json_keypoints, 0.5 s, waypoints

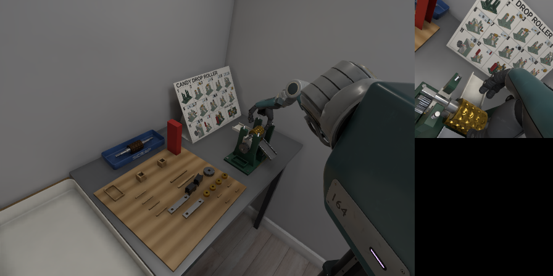R -41 -622 189, 0 0 -100, 63 -78 0, 59, tips 15 10 124, 24 84 126, 6 84 126, -10 41 65, -21 40 59. Base. Camera 351 146 703, -18 -78 -60, -98 14 11
{"arm": {"points": [-41.9, -622.2, 309.0, -66.4, -591.5, 188.9, -16.3, -653.1, 189.2], "thumb": [15.2, 9.7, 124.4], "index": [23.9, 84.1, 125.6], "middle": [6.4, 84.0, 125.8], "ring": [-9.6, 41.0, 65.3], "little": [-21.2, 39.5, 59.2]}, "base": [0.0, 0.0, 0.000]}

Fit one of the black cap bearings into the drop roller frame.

{"arm": {"points": [-20.4, -607.7, 335.5, -37.2, -586.5, 215.4, -2.6, -629.0, 215.6], "thumb": [15.2, 21.8, 124.4], "index": [23.9, 73.3, 125.7], "middle": [6.3, 72.9, 125.3], "ring": [-9.6, 40.6, 65.7], "little": [-21.8, 39.5, 58.6]}}
